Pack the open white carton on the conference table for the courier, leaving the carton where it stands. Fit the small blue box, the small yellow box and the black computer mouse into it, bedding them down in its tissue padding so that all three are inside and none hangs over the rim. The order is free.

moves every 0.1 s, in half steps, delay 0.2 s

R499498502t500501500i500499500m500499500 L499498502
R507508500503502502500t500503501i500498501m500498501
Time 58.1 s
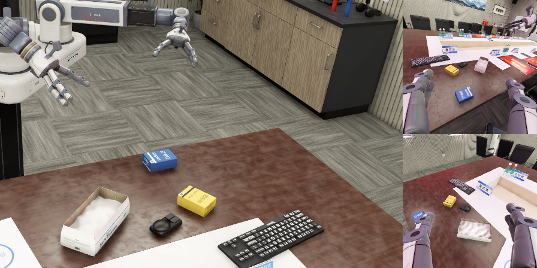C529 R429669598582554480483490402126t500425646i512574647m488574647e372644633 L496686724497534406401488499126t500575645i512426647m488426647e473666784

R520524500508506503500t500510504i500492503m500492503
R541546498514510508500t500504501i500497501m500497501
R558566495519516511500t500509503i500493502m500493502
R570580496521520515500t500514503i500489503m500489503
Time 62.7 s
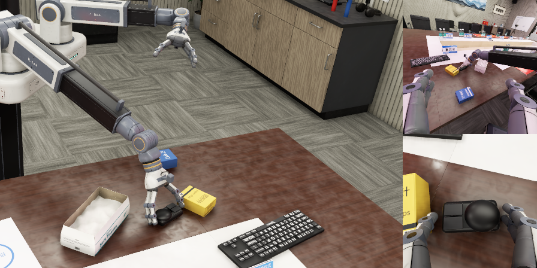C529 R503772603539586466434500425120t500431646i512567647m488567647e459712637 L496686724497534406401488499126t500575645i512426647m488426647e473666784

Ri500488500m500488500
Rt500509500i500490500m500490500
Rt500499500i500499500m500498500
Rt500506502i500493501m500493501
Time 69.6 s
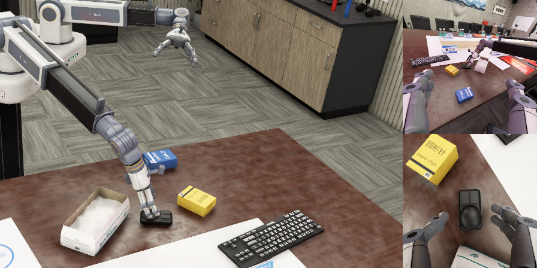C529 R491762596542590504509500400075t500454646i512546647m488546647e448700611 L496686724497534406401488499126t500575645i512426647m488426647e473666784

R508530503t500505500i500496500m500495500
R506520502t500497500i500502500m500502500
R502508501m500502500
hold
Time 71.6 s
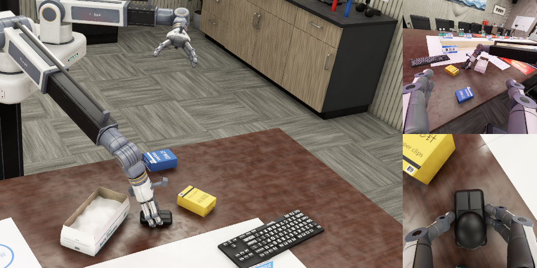C529 R494772597542590504509501400052t500465645i512534647m488534646e451709611 L496686724497534406401488499126t500575645i512426647m488426647e473666784

R485408497502504501500
R461404492505512504500
R434412485508518506500
R412432479509524509500
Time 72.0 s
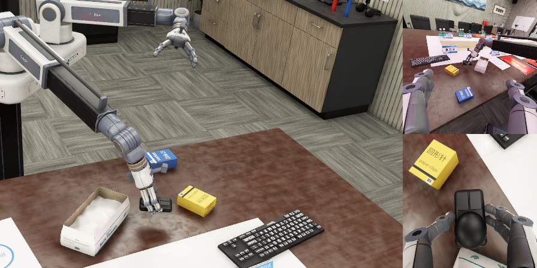C529 R492756596542591504506502400052t500465645i512534647m488534646e450698611 L496686724497534406401488499126t500575645i512426647m488426647e473666784

R399454476510528510500
R393476475513532509500
R391494473515532511500
R404506475513528509500
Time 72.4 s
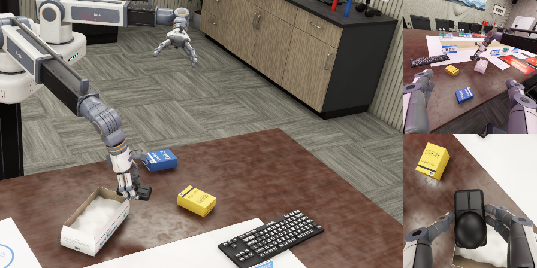C529 R473744592537593503487509401052t500465645i512534647m488534646e436684609 L496686724497534406401488499126t500575645i512426647m488426647e473666784

R422514481509522509500
R448514487505516506500
R469508492502510504500
R485502497
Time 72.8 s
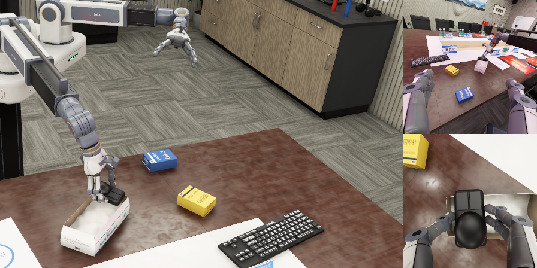C529 R454746587532595504468515407052t500465645i512534647m488534646e421684605 L496686724497534406401488499126t500575645i512426647m488426647e473666784

R493500500
hold
hold
hold
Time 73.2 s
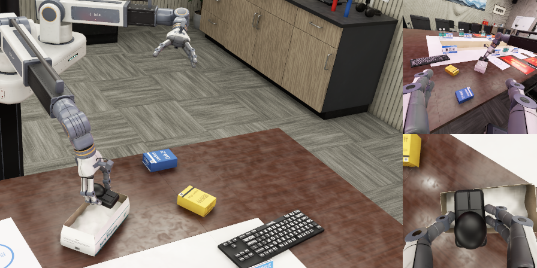C529 R451747586531595504465515408052t500465645i512534647m488534646e419685604 L496686724497534406401488499126t500575645i512426647m488426647e473666784

hold
hold
hold
R500496503
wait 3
R501504506508502499500
R505512514514502498500
